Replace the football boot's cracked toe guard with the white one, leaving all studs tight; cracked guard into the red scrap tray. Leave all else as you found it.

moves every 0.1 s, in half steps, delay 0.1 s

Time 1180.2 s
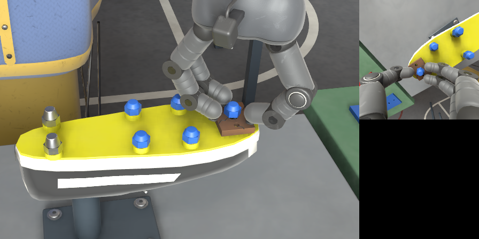C538 R521597381500600500411500545019t500479659i515520660m485520660e417464396

Rt500506500m500496500
Rt500504500i500495500m500496500
Ri500495500m500496500
Rt500498499i500495500m500496500
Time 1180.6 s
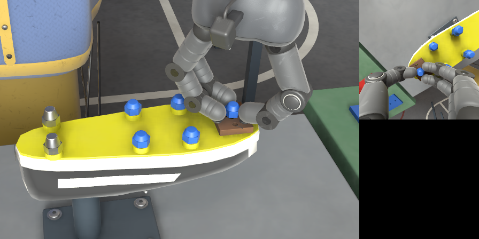C538 R521597381500600500411500546009t500484659i515515660m485516660e417464396

R499498502t500497499i500495500m500496500
Ri500501500m500496500
Rt500499500i500501500m500495500
Rm500495500
R502498501500498500500t500501501i500499500m500499500
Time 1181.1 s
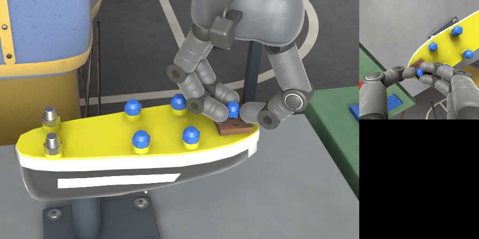C538 R520597381500600500411500546008t500482658i515513660m485511660e416464396

R502498501500496500500t500503499i500497499m500499498
R502498501500494500500t500505498i500496498m500497498
Rt500503498i500497498m500498498e503498505
Rt500499500i500502500m500502500
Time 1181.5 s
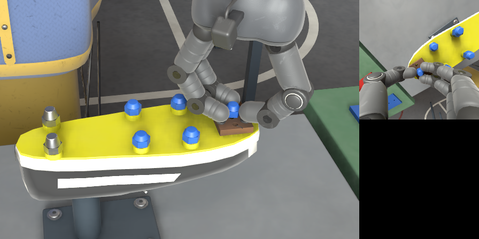C538 R521597381500600500410500543005t500484658i515511660m485511660e417464396

Rt500495501i500508500m500508500
Rt500494501i500509500m500509500
R499498502i500508500m500509500
Ri500504500m500504500
